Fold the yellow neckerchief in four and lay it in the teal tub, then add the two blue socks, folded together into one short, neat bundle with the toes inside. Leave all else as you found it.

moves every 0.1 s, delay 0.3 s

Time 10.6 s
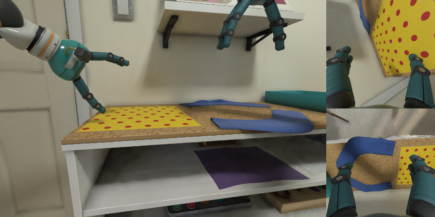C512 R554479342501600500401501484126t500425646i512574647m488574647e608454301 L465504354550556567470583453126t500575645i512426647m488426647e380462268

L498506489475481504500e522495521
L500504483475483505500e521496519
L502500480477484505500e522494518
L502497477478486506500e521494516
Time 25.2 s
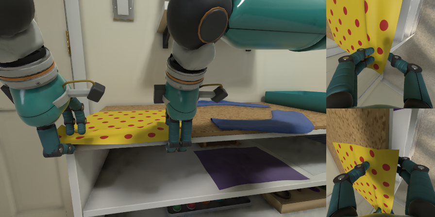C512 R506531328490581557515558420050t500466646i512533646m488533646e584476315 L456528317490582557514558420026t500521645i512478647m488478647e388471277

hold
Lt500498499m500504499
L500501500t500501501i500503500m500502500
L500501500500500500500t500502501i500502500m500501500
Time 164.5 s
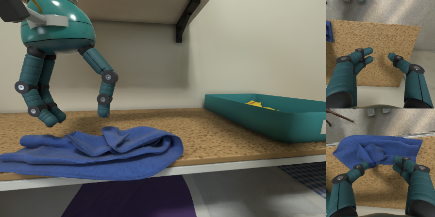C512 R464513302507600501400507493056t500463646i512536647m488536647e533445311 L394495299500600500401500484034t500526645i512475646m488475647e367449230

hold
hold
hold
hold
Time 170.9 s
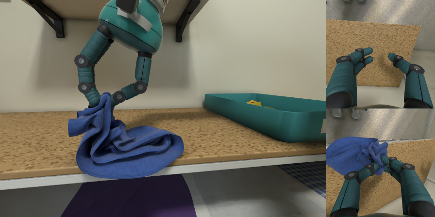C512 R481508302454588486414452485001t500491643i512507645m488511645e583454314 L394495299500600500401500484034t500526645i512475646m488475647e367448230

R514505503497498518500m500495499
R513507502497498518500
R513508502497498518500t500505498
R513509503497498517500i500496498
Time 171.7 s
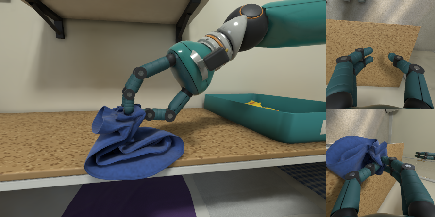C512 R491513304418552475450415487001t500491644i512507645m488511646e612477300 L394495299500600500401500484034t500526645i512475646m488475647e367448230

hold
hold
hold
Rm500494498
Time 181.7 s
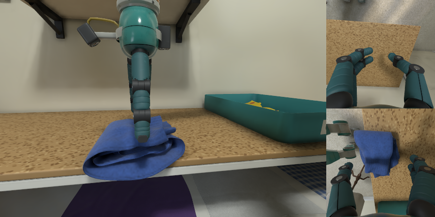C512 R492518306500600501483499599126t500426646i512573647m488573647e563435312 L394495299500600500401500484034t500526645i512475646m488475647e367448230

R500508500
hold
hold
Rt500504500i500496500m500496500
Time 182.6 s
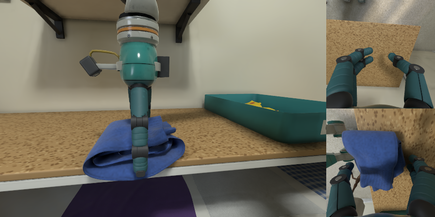C512 R492525306500600501484499599115t500433646i512565647m488566647e562438313 L394495299500600500401500484034t500526645i512475646m488475647e367448230

Rt500505500i500487500m500488500
Rt500506500i500487500m500488500
Rt500508500i500488500m500488500
Rt500508500i500488500m500488500
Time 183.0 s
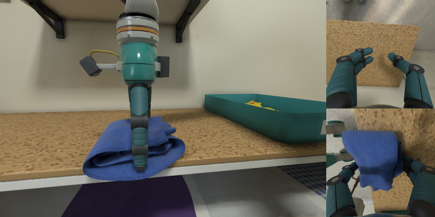C512 R492525306500600501484499599093t500442646i512552646m488553647e562438313 L394495299500600500401500484034t500526645i512475646m488475647e367448230

Rt500509500i500488500m500488500
Rt500509500i500488500m500488500
Rt500510500i500488500m500488500
Rt500509500i500488500m500488500
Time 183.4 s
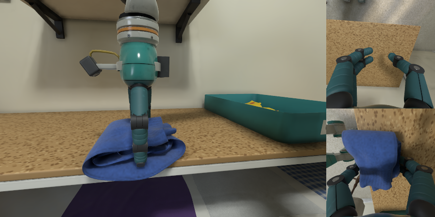C512 R492525306500600501484499599071t500450646i512537646m488540647e562438313 L394495299500600500401500484034t500526645i512475646m488475647e367448230

Rt500511500i500489500m500488500
Rt500512500i500495500m500493500
Rt500512500i500495500m500494500
Rt500513500m500495500
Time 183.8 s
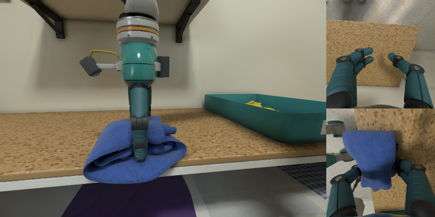C512 R492525306500600501484499599047t500461646i512524647m488527647e562438313 L394495299500600500401500484034t500526645i512475646m488475647e367448230

Rt500502499i500498499m500498499
Rt500504499i500494499m500494499
Rt500504499i500493499m500493499
Rt500505499i500494499
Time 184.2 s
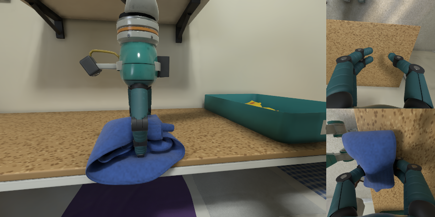C512 R492525306500600501484499599028t500475646i512519647m488520647e562438313 L394495299500600500401500484034t500526645i512475646m488475647e367448230

hold
Rt500503499i500497499m500496499
hold
hold
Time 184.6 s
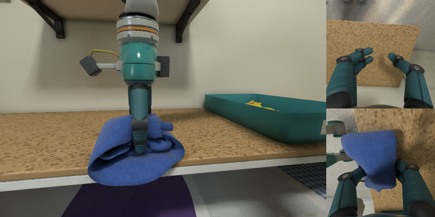C512 R492525306500600501484499599020t500477645i512514646m488515646e562438313 L394495299500600500401500484034t500526645i512475646m488475647e367448230

hold
Ri500498500
hold
R500497500
R500492501t500502500
R501487503
R501482505499500500500t500502500i500498500m500498500
R503479505
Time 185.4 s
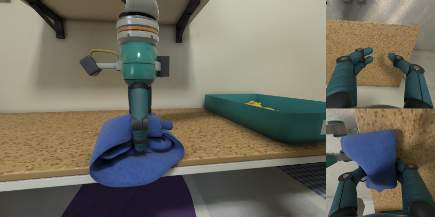C512 R492524306500600501484499599018t500478645i512513646m488513646e562437312 L394495299500600500401500484034t500526645i512475646m488475647e367448230

R507476506t500501500i500499500m500499500
R511474507
R514472508
R515474508t500500501e517490492
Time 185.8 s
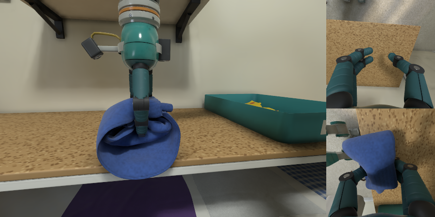C512 R493517308500600500484500599016t500479645i512512646m488512646e566434311 L394495299500600500401500484034t500526645i512475646m488475647e367448230

R513478507e514490492
R509485505
Rt500501499
Rt500501499m500499500
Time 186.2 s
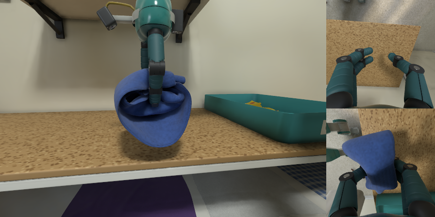C512 R499505311500600500484500599017t500478646i512512646m488512646e573430308 L394495299500600500401500484034t500526645i512475646m488475647e367449230

R500500500
hold
hold
hold
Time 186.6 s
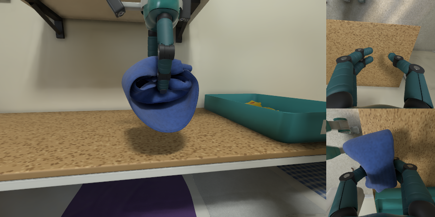C512 R501502312500600500484500599017t500478645i512512646m488512646e575429307 L394495299500600500401500484034t500526645i512475646m488475647e367448230

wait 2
R513495504499500499500
R527488508
R538483511499500499500
R545482513499500498500e537498485
R548484515498500497500e537499483
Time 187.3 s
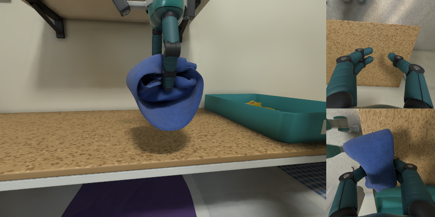C512 R506500314501600499484501599017t500478645i512512646m488512646e580429306 L394495299500600500401500484034t500526645i512475646m488475647e367448230

R549487516498500497500
R551492517497500496500
R551495517497500496500
R551497518497500495500
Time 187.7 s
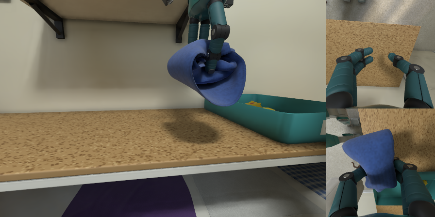C512 R526493321504600497484503599017t500478645i512512646m488512646e596430299 L394495299500600500401500484034t500526645i512475646m488475647e367449230

R551498518497500495500e521506487
R551499519497500495500e517505488
R550500519497499495500e514505490
R549502519497499495500
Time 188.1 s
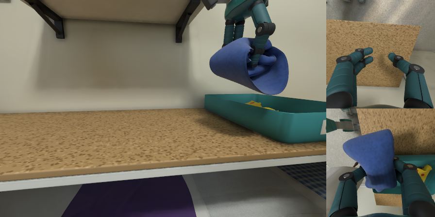C512 R548492328510599492485509598017t500478645i512512646m488512646e607434294 L394495299500600500401500484034t500526645i512475646m488475647e367448230

R546505518497500495500
R538513514497500496500
R527520509498500497500
R516528504
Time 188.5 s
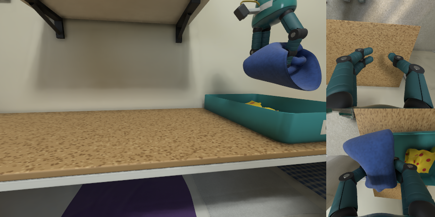C512 R569492337516598488485515598017t500478645i512512646m488512646e613437290 L394495299500600500401500484034t500526645i512475646m488475647e367448230

R508534500
R504535499500500499500
R502533500
R501527503e498504504
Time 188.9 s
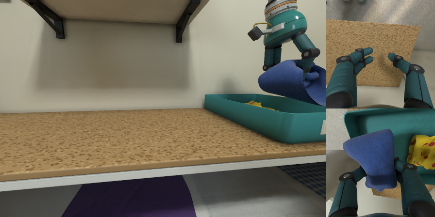C512 R578504339519597486485517597017t500478645i512512646m488512646e615441290 L394495299500600500401500484034t500526645i512475646m488475647e367448230

R500522505
R499518506501500500500
R499517506
R499514505
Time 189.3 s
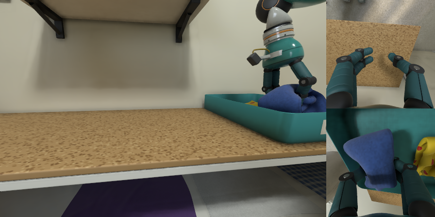C512 R578516340519597485485517597017t500478645i512512646m488512646e615444292 L394495299500600500401500484034t500526645i512475646m488475647e367448230

R499511504
R500506503
hold
R500500500
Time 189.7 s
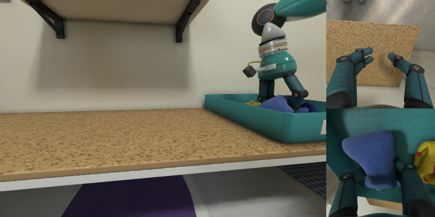C512 R578522342519597486485517597017t500478645i512512646m488512646e613446294 L394495299500600500401500484034t500526645i512475646m488475647e367448230

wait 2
R500499500m500500501
R500498499t500492501i500510502m500510502
R500498499t500478501i500528502m500528502
R500498499t500469500i500538501m500537500
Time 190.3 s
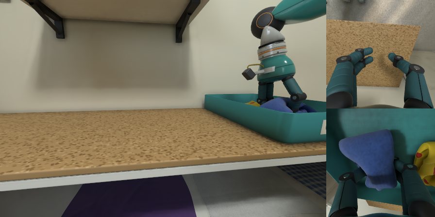C512 R578523342519597486485517597017t500478645i512512646m488512646e613446294 L394495299500600500401500484034t500526645i512475646m488475647e367448230

R500498499t500474499i500532499m500531499
R500498499i500521498m500520498
R500498499
R500498499
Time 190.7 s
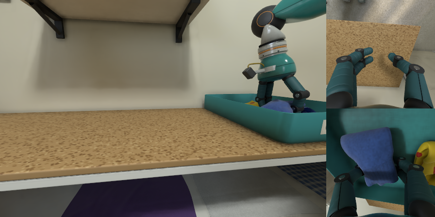C512 R578522342519597486485517597067t500455647i512539649m488540649e613446294 L394495299500600500401500484034t500526645i512475646m488475647e367448230

R501498499
R501498499
R500498499
R500498499
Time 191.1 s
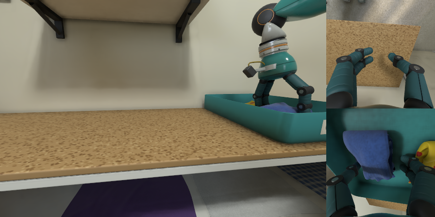C512 R578521342519597486485517597091t500445645i512553647m488553647e614446294 L394495299500600500401500484034t500526645i512475646m488475647e367448230

R500498499
R500498499
R500498499
R500497499
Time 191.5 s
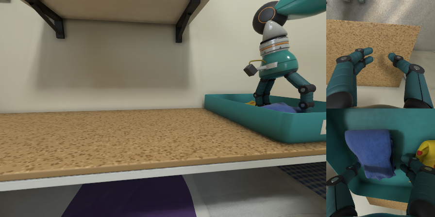C512 R578520341519597486485517597091t500445645i512554647m488554647e614445293 L394495299500600500401500484034t500526645i512475646m488475647e367448230

R499492499
R498486500
R497480501
R497476502
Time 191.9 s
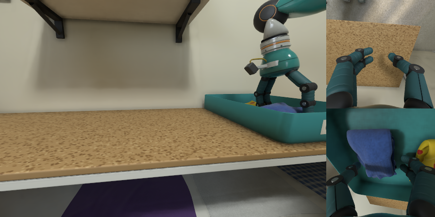C512 R578519341519597486485517597091t500445645i512554647m488554647e614445293 L394495299500600500401500484034t500526645i512475646m488475647e367448230

R497473503e496490499
R495471504e495488499
R492469506501500500500
R490467509
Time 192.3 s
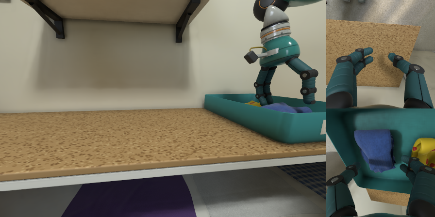C512 R577510341519597486485517598092t500445645i512554647m488554647e613442292 L394495299500600500401500484034t500526645i512475646m488475647e367449230

R487465512502500500500
R485464514503500500500
R486468514
R489475511501500501500
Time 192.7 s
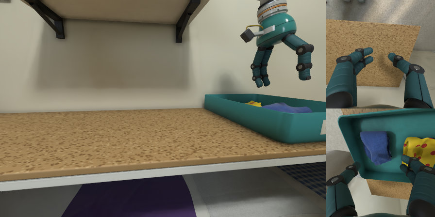C512 R573496345519597488486515598092t500445645i512554647m488554647e609438294 L394495299500600500401500484034t500526645i512475646m488475647e367448230

R494486506
R498495501501499500500
hold
hold
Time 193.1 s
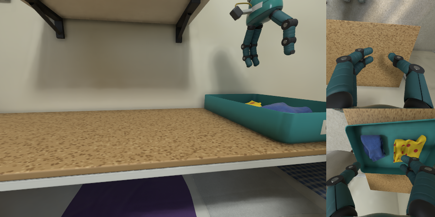C512 R568483350518598490485512598092t500445645i512554647m488554647e604434297 L394495299500600500401500484034t500526645i512475646m488475647e367448230

hold
hold
hold
hold
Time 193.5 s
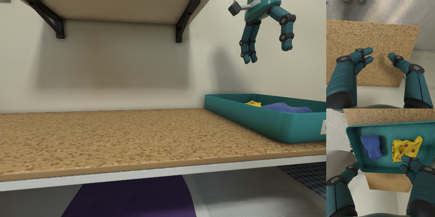C512 R568483350518598491485512598092t500445645i512554647m488554647e604434297 L394495299500600500401500484034t500526645i512475646m488475647e367448230

hold
hold
hold
hold
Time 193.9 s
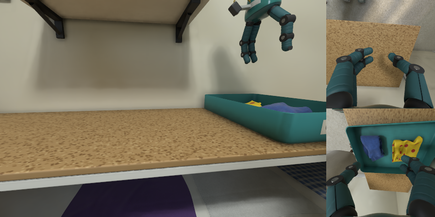C512 R568483350518598491485512598092t500445645i512554647m488554647e604434297 L394495299500600500401500484034t500526645i512475646m488475647e367448230

hold
hold
hold
hold
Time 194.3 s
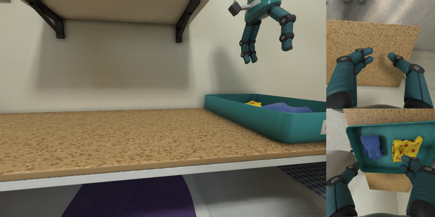C512 R568483350518598491485512598092t500445645i512554647m488554647e604434297 L394495299500600500401500484034t500526645i512475646m488475647e367448230

done
